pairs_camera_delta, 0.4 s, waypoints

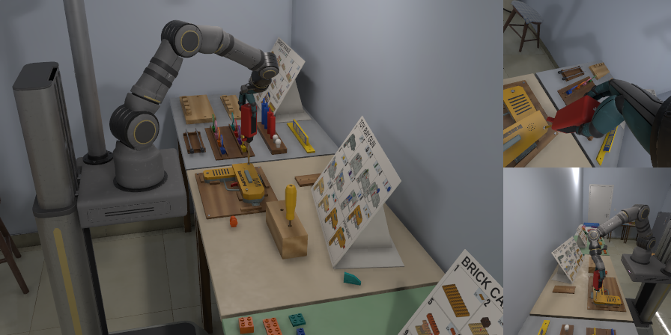R -13 -183 1788, 0 88 47, -48 -41 78, 34, tips 3 13 103, 21 58 105, 6 63 105. Base. Camera 901, -1 -89 -46

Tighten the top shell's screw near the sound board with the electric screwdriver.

position x=+2 y=-2 z=-1 rotation rx=-0.4 ry=-10.6 rz=-5.6 grip=-14 thumb thumb_x=+24 thumb_y=+40 thumb_z=-15 index index_x=-3 index_y=-18 index_z=-6 middle middle_x=-2 middle_y=-21 middle_z=-8 | base forward=+0 left=+0 turn_left=+0.0
